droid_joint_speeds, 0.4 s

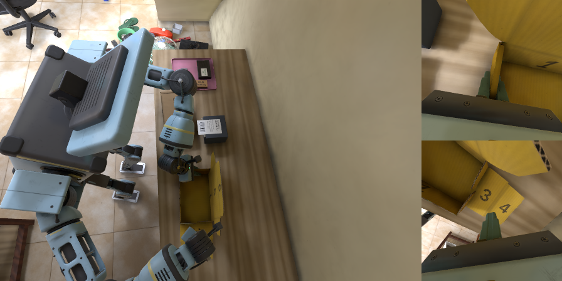R joints 111 57 -73 98 86 -100 -17, 528 -343 106, 0 0 -100, 84 -55 0, 0. L joints 129 -3 -114 98 61 -80 118, 508 -54 25, 57 10 -82, 16 -99 -1, 9. Torso joints 358. Base. Camera 467 -295 1022, 8 38 -92, 99 9 12

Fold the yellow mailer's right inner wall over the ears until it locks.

[-0.12, 0.05, 0.00, -0.34, -0.11, 0.14, 1.02, 1.00, 0.05, 0.19, -0.10, 0.05, -0.06, 0.21, -0.15, 0.94, -0.001, 0.000, 0.000, 0.000]
